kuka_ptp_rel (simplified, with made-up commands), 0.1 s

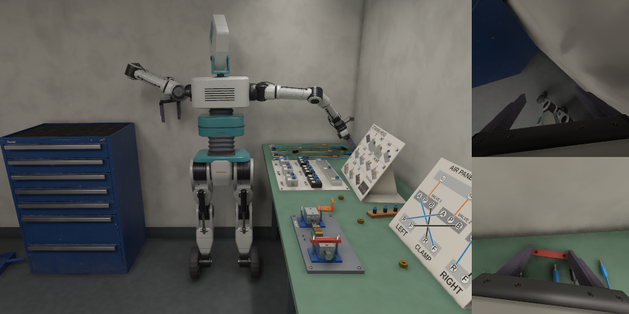R joints 99 99 -138 64 -116 47 92, 160 -870 18, -13 -56 -82, -97 23 0, 91. L joints -12 115 9 123 -71 74 -95, 345 370 208, 0 0 -100, 77 -64 0, 128. Torso joints 393. Base. Camera -1881 -120 602, 96 2 -29, 1 -100 -2

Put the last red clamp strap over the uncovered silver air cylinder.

R: PTP_REL {A1 -3.47, A2 1.07, A3 5.91, A4 2.15, A5 -0.91, A6 2.40, A7 -0.39}
R: GRIP(80.2)
L: PTP_REL {A1 -0.19, A2 -0.39, A3 0.61, A4 -0.10, A5 -0.11, A6 0.60, A7 -4.90}
SET_torso({t1 -1.2})
